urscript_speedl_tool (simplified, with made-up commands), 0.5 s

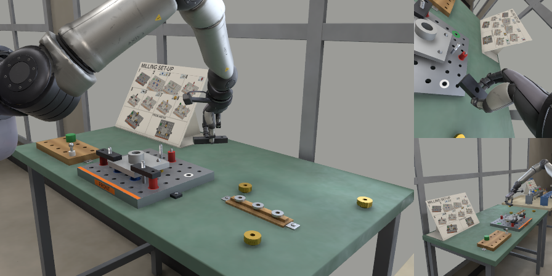R 9 290 993, 0 100 -1, -16 1 99, 23, tips 12 22 104, 20 58 106, 6 58 105, -8 36 46. Base. Camera 421, 0 28 96, 100 0 0

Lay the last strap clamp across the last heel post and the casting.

speedl(in_tool([0.145, 0.170, 0.016, 0.00, -0.01, -0.85]), a=5)
rq_move(229)
set_thumb([0.000, 0.000, 0.000])
set_index([0.000, 0.000, 0.000])
set_middle([-0.001, -0.002, -0.001])
set_ring([0.000, 0.000, 0.000])
set_base([0.000, 0.000, 0.000])
